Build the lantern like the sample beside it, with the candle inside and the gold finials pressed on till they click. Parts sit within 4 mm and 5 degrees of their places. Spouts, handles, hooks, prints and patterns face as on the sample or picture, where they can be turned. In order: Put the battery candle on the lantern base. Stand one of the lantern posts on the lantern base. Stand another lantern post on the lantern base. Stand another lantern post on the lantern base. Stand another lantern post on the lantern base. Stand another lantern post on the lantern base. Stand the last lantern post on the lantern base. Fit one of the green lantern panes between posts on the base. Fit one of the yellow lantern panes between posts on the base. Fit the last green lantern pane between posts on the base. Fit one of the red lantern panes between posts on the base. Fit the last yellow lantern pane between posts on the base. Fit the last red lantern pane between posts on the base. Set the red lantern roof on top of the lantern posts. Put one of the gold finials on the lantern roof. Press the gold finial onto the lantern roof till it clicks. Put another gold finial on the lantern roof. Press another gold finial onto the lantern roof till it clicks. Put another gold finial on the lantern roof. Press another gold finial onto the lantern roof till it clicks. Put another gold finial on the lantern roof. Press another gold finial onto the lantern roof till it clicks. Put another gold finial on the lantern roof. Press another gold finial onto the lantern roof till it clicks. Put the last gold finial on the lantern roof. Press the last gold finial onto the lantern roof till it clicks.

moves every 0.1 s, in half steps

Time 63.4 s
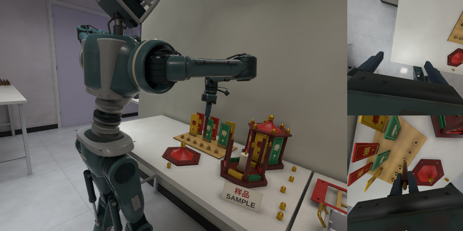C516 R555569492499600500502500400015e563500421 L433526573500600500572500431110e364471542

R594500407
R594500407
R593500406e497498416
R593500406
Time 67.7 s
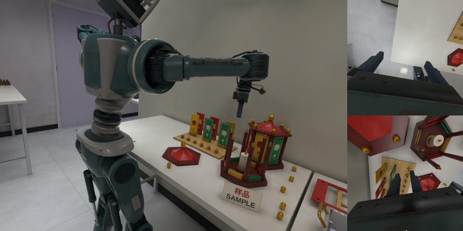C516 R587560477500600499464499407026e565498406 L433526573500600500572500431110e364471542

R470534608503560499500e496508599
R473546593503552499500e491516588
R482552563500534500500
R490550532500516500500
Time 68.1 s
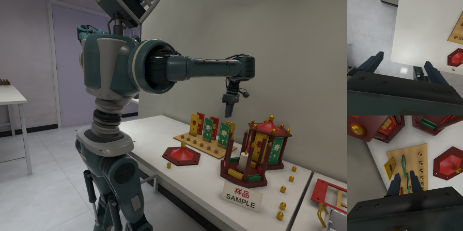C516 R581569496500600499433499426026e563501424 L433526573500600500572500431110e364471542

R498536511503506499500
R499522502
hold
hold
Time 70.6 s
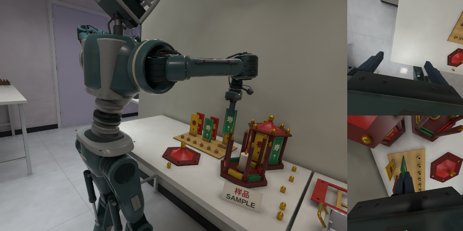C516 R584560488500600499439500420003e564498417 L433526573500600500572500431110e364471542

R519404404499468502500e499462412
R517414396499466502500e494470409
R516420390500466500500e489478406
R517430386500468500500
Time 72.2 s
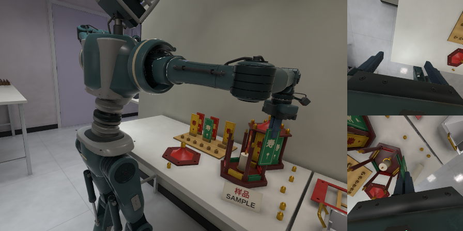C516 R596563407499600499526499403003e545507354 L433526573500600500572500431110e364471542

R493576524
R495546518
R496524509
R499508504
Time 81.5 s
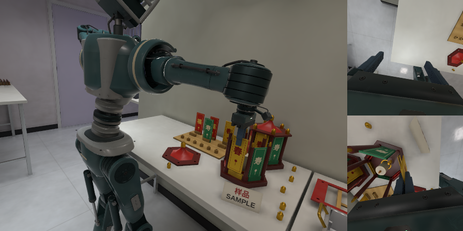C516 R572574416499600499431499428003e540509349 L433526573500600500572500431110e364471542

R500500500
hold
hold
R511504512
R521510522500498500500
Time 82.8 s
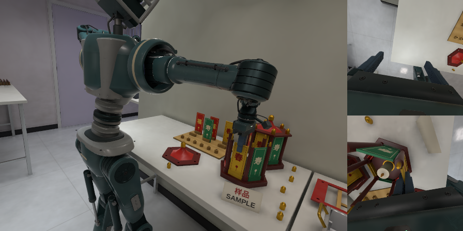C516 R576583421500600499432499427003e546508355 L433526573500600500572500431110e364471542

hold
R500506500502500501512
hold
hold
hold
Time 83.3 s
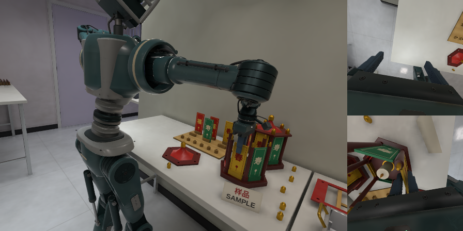C516 R576584421499600500432499427015e546508355 L433526573500600500572500431110e364471542

hold
R500500500
hold
hold
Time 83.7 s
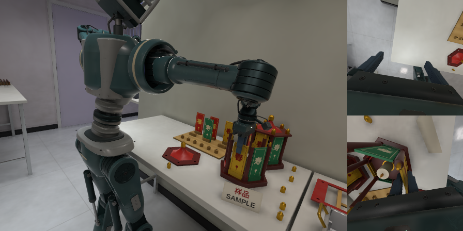C516 R576584421499600500432499427015e546508355 L433526573500600500572500431110e364471542

R500480500500500500511
R500458500
R500432500
R498420506500504500500
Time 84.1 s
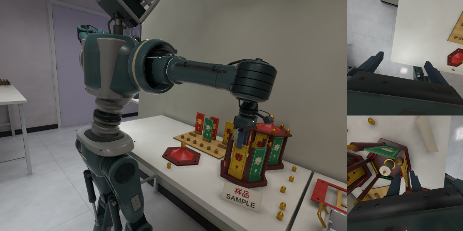C516 R576576421499600500432499427026e545508354 L433526573500600500572500431110e364471542

R496424538500522500500
R493440570499544502500
R492460586499562502500
R493476582500574500500e543474565
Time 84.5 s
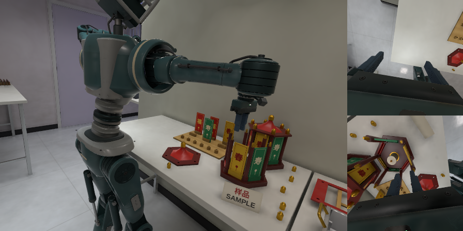C516 R574563433499600500414499449026e551505361 L433526573500600500572500431110e364471542

R492486576500582500500
R492488576500584500500
R492494579502582501500
R492496579502582501500
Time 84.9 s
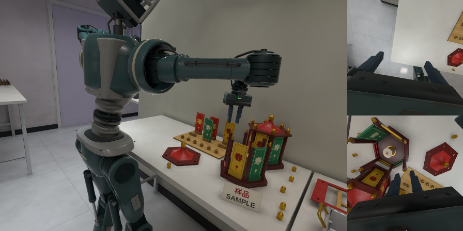C516 R572561449499600500400499505026e559500376 L433526573500600500572500431110e364471542

R492496576500582500500
R492494576500582500500e521480572
R491496578500582500500e517478574
R489498577501582498500
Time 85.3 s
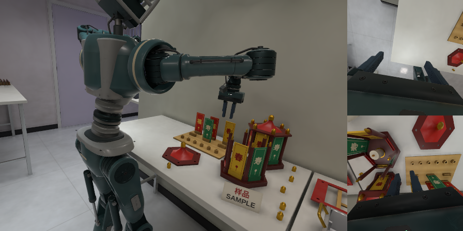C516 R570560465499600500420500560026e563496391 L433526573500600500572500431110e364471542

R486502578501582498500
R485506576502582501500
R486508575502580501500
R487510576500582500500
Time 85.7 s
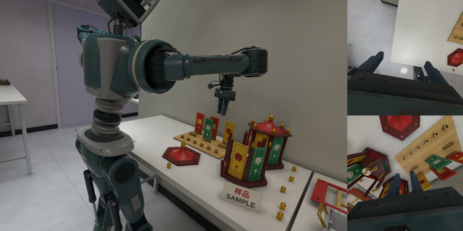C516 R567561481500600500467500594026e564495407 L433526573500600500572500431110e364471542

R488508579500582500500e494492576
R486510578500582500500e491494578
R487510576500582500500e486496578
R489514577502580501500
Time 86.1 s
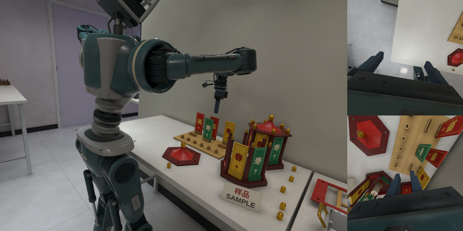C516 R564563498500600499526501597026e562494424 L433526573500600500572500431110e364471542

R488518581502576501500
R488526581500566500500
R490538565500544500500
R494546542501522498500
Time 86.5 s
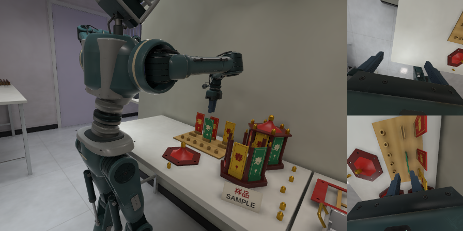C516 R561569514499600499566501575026e557498441 L433526573500600500572500431110e364471542

R499536519
R501522506
hold
R500502500500500500500
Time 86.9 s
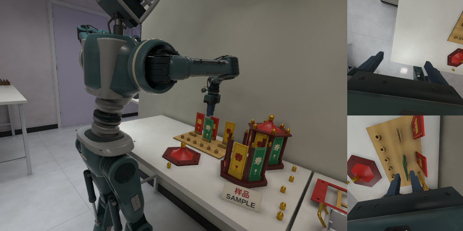C516 R561574516500600500569500573026e555501443 L433526573500600500572500431110e364471542

hold
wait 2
R502516497
R506534494
R506552494499500502500
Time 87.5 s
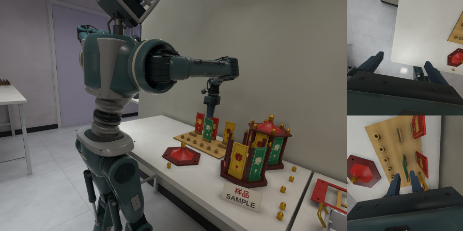C516 R561577516500600500569500573026e556503443 L433526573500600500572500431110e364471542

R504558498499500502474
R500546500
R500528500
hold
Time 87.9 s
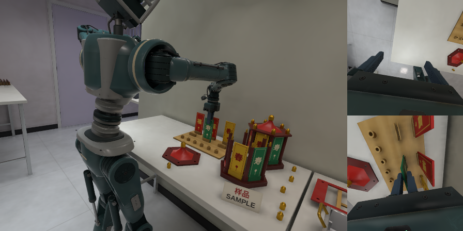C516 R562586516499600499569501573007e555508445 L433526573500600500572500431110e364471542

R498504499
hold
hold
R500480500
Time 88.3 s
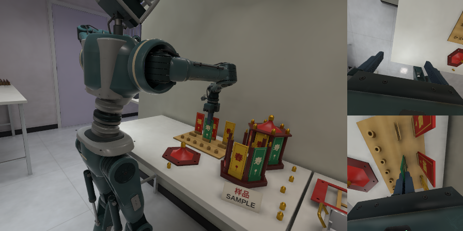C516 R562587515500600499569501573003e555508445 L433526573500600500572500431110e364471542

R501458498500496500500
R506440485500476500500
R512436467500452500500
R521444451500432500500
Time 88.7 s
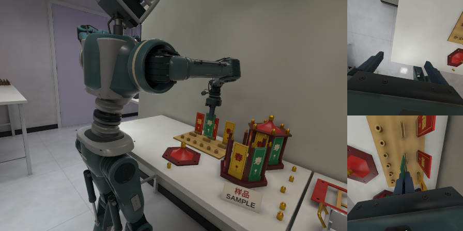C516 R563576512500600500555500584003e557502440 L433526573500600500572500431110e364471542

R523458441500420500500
R524470436500416500500
R525476435498418499500
R521480444498432499500
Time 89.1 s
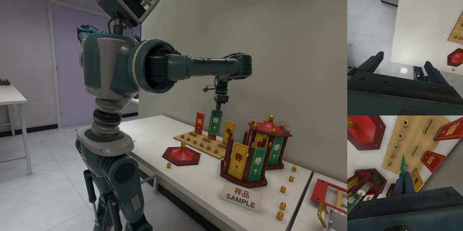C516 R568569499500600500499500600003e562499426 L433526573500600500572500431110e364471542

R517482456500450500500
R513486470500470500500
R507490483
R502496494
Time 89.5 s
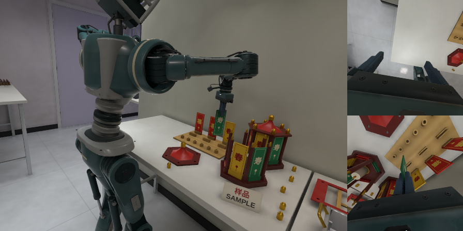C516 R571566492500600500475500597003e564498419 L433526573500600500572500431110e364471542

hold
hold
B499502502
B498508509
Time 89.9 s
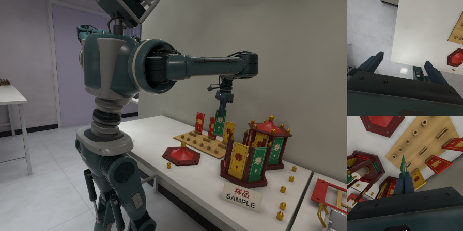C516 R571566493500600500475500597003e563497419 L433526573500600500572500431110e364471542

B496516518
B494524526
R496498502 B492529531
B491531533
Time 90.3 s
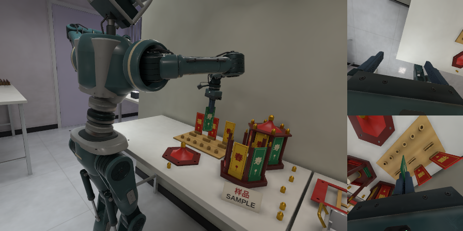C516 R556566508500600500467500594003e556498432 L412526578500600500578500437110e349471541

B492529532
B494525527
B496518519
B498509510
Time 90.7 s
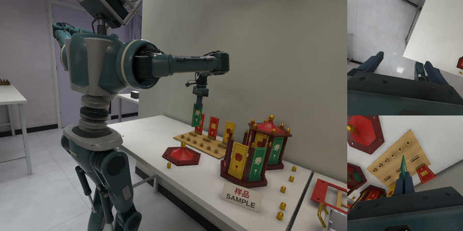C516 R542565522501600499460501592003e547497447 L393526580501600500582499443110e331471539

hold
hold
hold
hold
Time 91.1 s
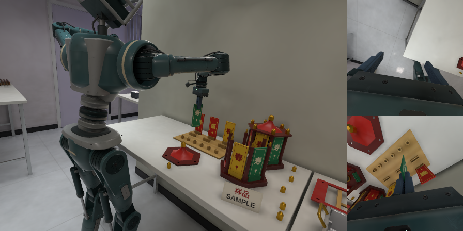C516 R543566521500600500460500592003e546498447 L394526580500600500582500443110e330471538

hold
hold
hold
R510496485500494500500
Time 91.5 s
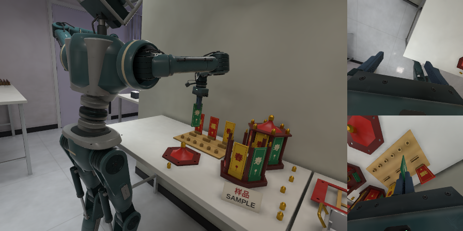C516 R542565521500600500460500592003e546498448 L394526580500600500582500443110e330471538

R520492467500486500500
R530492452500464500500
R533494445500440500500
R535496444500426500500
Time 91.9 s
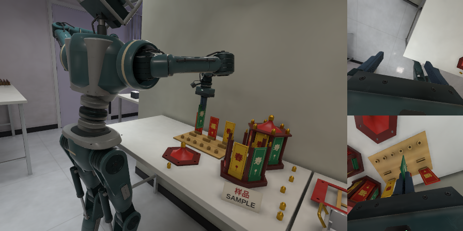C516 R549564511500600500433500575003e549498438 L394526580500600500582500443110e330471538

R533498448500422500500
R532502449498420499500
R531502451498418499500
R531502451500418500500e501500455
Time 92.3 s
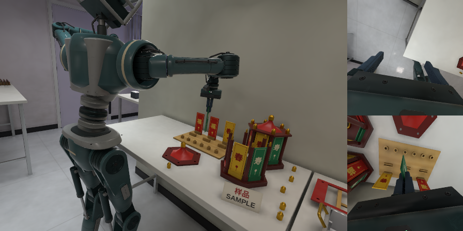C516 R556564501500600500403500525003e550499428 L394526580500600500582500443110e330471538

R532502449500418500500
R532502449500418500500
R531504451500418500500
R531506451500418500500
